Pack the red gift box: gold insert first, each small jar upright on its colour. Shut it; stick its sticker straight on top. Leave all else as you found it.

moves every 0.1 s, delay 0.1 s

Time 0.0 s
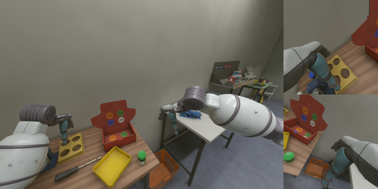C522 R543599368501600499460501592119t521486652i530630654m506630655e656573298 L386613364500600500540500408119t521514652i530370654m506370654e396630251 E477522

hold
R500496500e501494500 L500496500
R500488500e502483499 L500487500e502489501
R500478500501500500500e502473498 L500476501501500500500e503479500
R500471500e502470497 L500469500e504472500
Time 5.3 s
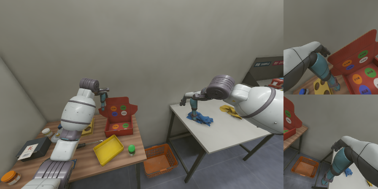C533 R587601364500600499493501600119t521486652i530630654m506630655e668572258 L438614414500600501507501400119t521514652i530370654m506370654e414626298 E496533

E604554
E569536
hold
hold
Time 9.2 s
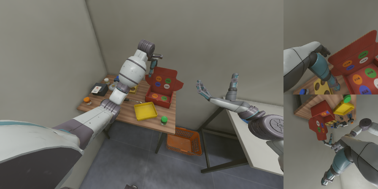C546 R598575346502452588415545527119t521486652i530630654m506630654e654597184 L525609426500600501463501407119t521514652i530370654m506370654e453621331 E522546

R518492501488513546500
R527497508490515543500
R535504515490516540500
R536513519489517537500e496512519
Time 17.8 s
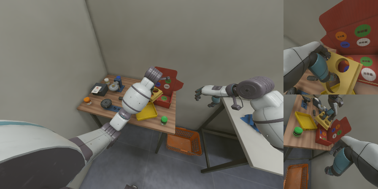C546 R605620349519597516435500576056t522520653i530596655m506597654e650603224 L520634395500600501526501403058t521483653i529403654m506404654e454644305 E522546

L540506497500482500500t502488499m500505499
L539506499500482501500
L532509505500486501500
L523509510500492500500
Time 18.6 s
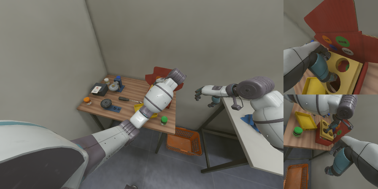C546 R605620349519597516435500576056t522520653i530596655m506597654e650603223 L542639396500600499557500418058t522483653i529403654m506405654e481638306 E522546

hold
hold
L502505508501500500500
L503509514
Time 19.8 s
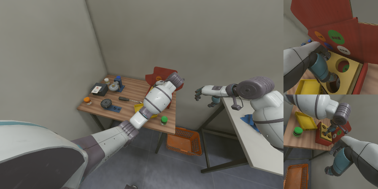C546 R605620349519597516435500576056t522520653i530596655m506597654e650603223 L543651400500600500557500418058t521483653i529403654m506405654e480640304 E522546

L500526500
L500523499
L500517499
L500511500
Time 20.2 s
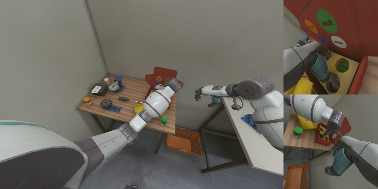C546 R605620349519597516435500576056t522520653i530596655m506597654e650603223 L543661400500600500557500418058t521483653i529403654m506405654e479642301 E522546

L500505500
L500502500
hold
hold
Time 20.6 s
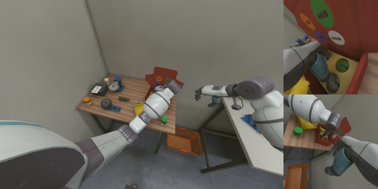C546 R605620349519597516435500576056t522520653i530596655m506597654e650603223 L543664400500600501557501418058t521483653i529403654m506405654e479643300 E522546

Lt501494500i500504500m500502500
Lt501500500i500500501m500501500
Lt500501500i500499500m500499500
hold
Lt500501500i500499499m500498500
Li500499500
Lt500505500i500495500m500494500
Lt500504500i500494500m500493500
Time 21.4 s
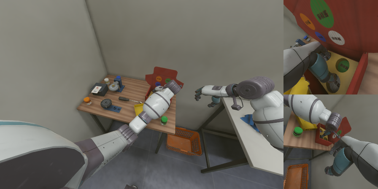C546 R605620349519597516435500576056t522520653i530596655m506597654e650603223 L543664400500600501557501418063t522485653i529401654m506403654e479643300 E522546

Lt500502500i500496500
hold
hold
hold
L500483500t500495500i500504500m500503500
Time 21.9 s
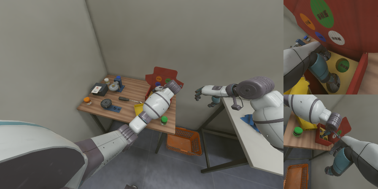C546 R605620349519597516435500576056t522520653i530596655m506597654e650603223 L543664400500600501557501418072t522488653i529396655m506396654e479643300 E522546

L499465500t500497500i500501500m500501500e501493512
L496451500t500493500i500503500m500502500e500489517
L488452499t500498500m500502500
L471462498499501501500t500498500m500501500
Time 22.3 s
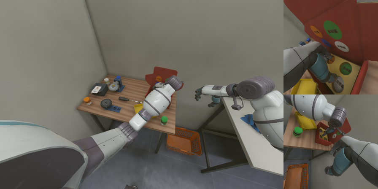C546 R605620349519597516435500576056t522520653i530596655m506597654e650603223 L542652400500600501557501418066t522485653i529398655m506398654e478640304 E522546

L454475497498501502500t500495500i500505500m500503500
L443487496t500501500i501500500m499500500
L442488497498500501500t500496500i500503500m500502500
L442491496497500501500t500503500i500499500m500501500e470510492
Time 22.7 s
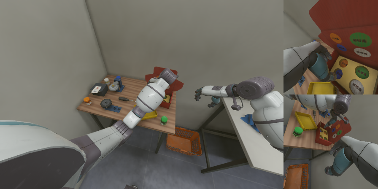C546 R605620349518597516435500576056t522520653i530596655m506597654e650603223 L526640399499600500556501417059t522481653i530402655m506400654e469641306 E522546

L443492496497500502500e479511487
L443493495e484512484
L443492496498500502500e483510485
L442494496498500502500e480508487
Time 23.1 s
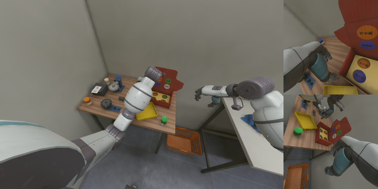C546 R605620349518597516435500576056t522520653i530596655m506597654e650603223 L503636397498600497556499417061t522483653i530401655m506401654e459646301 E522546

L442494496498501502500e476506490
L442496495498501502500e472506491
L442497495498500502500e470504492
L442497496498500502500
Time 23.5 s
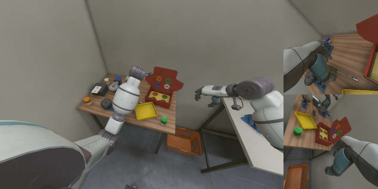C546 R605620349518597516435500576056t522520653i530596655m506597654e650603223 L479634394496600495555498416062t522483653i530401655m506401654e450649296 E522546

L443497496498500502500
L442498495498500502500
L442498496499500502500
L442499496498501502500
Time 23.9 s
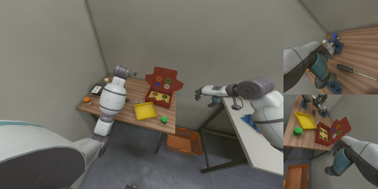C546 R605620349518597516435500576056t522520653i530596655m506597654e650603223 L452633392494599492555497416062t522483653i530401655m506401654e433649292 E522546

L443501495498501502500e463497490
L442502495498500502500
L442504495498500502500
L443505496497501502500
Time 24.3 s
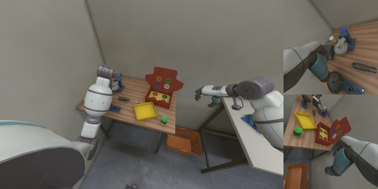C546 R605620349518597516435500576056t522520653i530596655m506597654e650603223 L431633390491599490554496416062t522483653i530401655m506401654e422649288 E522546

L443508496497501503500
L443510496497501503500
L444512496497501503500
L444513496496501503500
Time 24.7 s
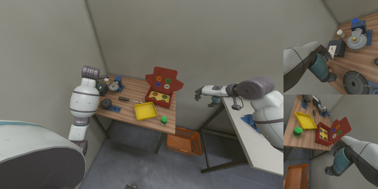C546 R605620349518597516435500576056t522520653i530596655m506597654e650603223 L407636388488598486553494415062t522483653i530401655m506401654e409647283 E522546

L447515496496500503500
L460519497498500503500
L476522498499501502500
L490516499
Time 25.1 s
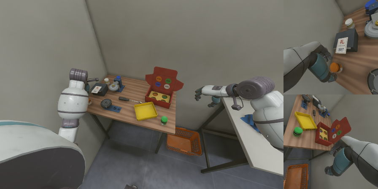C546 R605620349519597516435500576056t522520653i530596655m506597654e650603223 L385643386485597481552491415062t522483653i530401655m506401654e400645275 E522546

L497507500500500501500
hold
L500501500
hold
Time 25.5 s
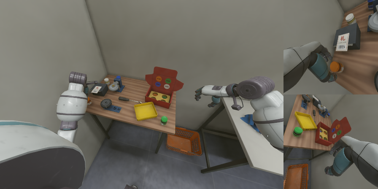C546 R605620349519597516435500576056t522520653i530596655m506597654e650603223 L383646386484597480552492415062t522483653i530401655m506401654e399645274 E522546

hold
L502506502t500498500i500502500m500502500e498500499
L503512503t500495500i500505500m500505500e500501498
L502517503
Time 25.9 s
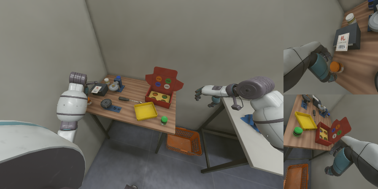C546 R605620349519597516435500576056t522520653i530596655m506597654e650603223 L384648387484597480552492415060t522483653i530402655m506402654e399646274 E522546

L501515501t500495500i500505500m500505500
L500512500t500496500i500505500m500505500
L500506499t500496500i500505500m500505500
L501502500t499496500i500505500m500505500
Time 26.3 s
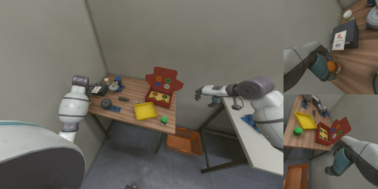C546 R605620349519597516435500576056t522520653i530596655m506597654e650603223 L384653387483597480552492415048t522477653i530409655m506408654e400647272 E522546

Lt499496500i500505500m500505500
Lt500501500i500505500m499500500
Lt500501500i500505500m500499500
Lt500496499i500502499m500502499
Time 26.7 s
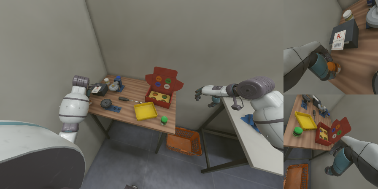C546 R605620349519597516435500576056t522520653i530596655m506597654e650603223 L384653387483597480552492415043t521476654i529413655m506411655e400647272 E522546

Lt501487498i500505499m500505499
Lt501480497i500508498m500507499
Lt501481497i500510498m500506499
Lt501482496i500511497m501508498
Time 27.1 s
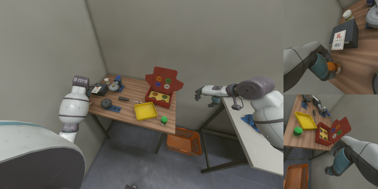C546 R605620349519597516435500576056t522520653i530596655m506597654e650603223 L384653387483597480552492415037t522471653i530416654m505411655e400647272 E522546

L499501500t500490498i500506499
L499498500
L500484500
L502468500500501500500
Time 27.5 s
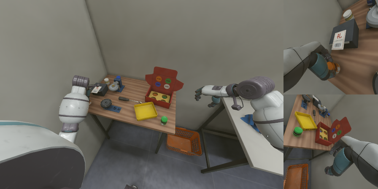C546 R605620349519597516435500576056t522520653i530596655m506597654e650603223 L384653387484597480552492415036t522471653i530417654m506412655e400647272 E522546

L509460500500506500500t499488498
L518462500500512500500
L525471499499517500500t500486497i499507498
L529480498499519500500t500484496i499508498m500509497
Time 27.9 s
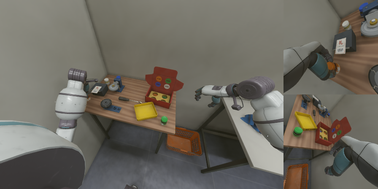C546 R605620349519597516435500576056t522520653i530596655m506597654e650603223 L390637387480597483539492408036t522471653i530418654m506412655e397643277 E522546

L532486499500520499500t500483496
L534487499500520499500i500508498
L536488499500520499500
L538489499499520499500
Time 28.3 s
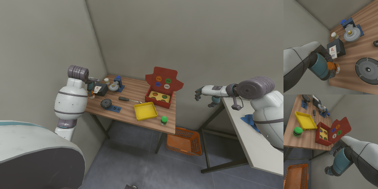C546 R605620349519597516435500576056t522520653i530596655m506597654e650603223 L404631387476597490512492401035t522471653i530418654m505412655e396642278 E522546

L541490500499520499500
L544491501500520499500
L546492501500520499500
L548493501500520499500
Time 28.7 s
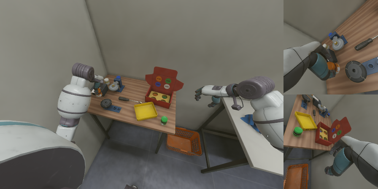C546 R605620349519597516435500576056t522520653i530596655m506597654e650603223 L421627387474597496483492402035t522471653i530418654m505412655e397641281 E522546

L550494501500520499500
L553494502500520499500
L555495502500520499500
L556496502500520499500
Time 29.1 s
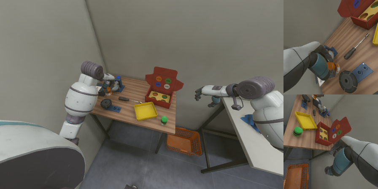C546 R605620349519597516435500576056t522520653i530596655m506597654e650603223 L442625388474596504457492410035t522471653i530418654m505412655e400640288 E522546

L557497502500520499500
L557496502499520499500
L557496503499520499500e523498522
L556497504500520499500e525498521
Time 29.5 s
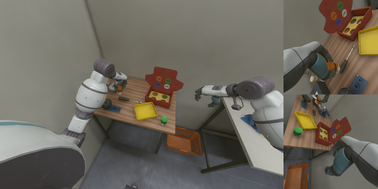C546 R605620349519597516435500576056t522520653i530596655m506597654e650603223 L465623389475596510433491426035t522471653i530418654m505412655e407639297 E522546

L556499505500520499500e525497520
L555500506500520499500e524496521
L554501508500520499500e526495522
L553504510500520499500t499484497m501510497e527495521
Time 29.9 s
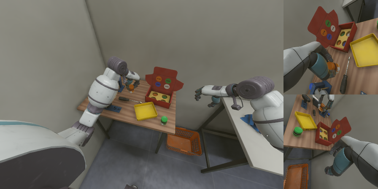C546 R605620349519597516435500576056t522520653i530596655m506597654e650603223 L488624392479596516415491448035t522471653i530418654m505412655e418637306 E522546

L553504512500520499500e528493521
L553505513500521498500e529492521
L552507515500521499500e530491521
L551509516500520499500
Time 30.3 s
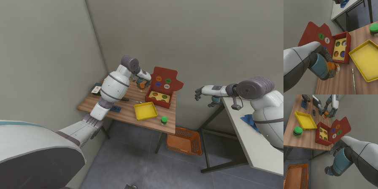C546 R605620349519597516435500576056t522520653i530596655m506597654e650603223 L509626398485597521404491475035t522471653i530418654m505412655e430634315 E522546

L550509518500520499500
L549511519500520499500
L546516520500519499500
L542522518500517499500
